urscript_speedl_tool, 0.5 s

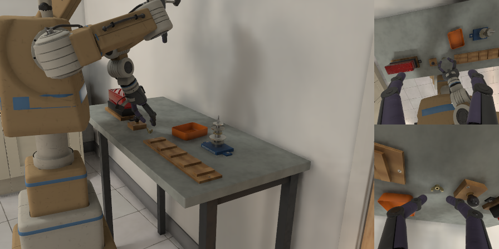R -141 387 1242, 33 88 34, -72 0 70, 39, tips 0 -28 146, 0 27 147. L -107 91 1315, 0 100 0, 41 0 -91, 126, tips 0 75 146, 0 -74 147. Base. Camera 437, 0 31 95, 100 -1 0

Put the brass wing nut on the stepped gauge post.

speedl(in_tool([-0.007, 0.002, 0.004, -0.01, -0.04, -0.01]), a=5) # right
rq_move(176) # right
set_thumb([0.000, 0.000, 0.000]) # right
set_index([0.000, 0.000, 0.000]) # right
speedl(in_tool([0.000, 0.000, 0.000, 0.00, 0.00, 0.00]), a=5) # left
rq_move(0) # left
set_thumb([0.000, 0.000, 0.000]) # left
set_index([0.000, 0.000, 0.000]) # left
set_base([0.000, 0.000, 0.000])
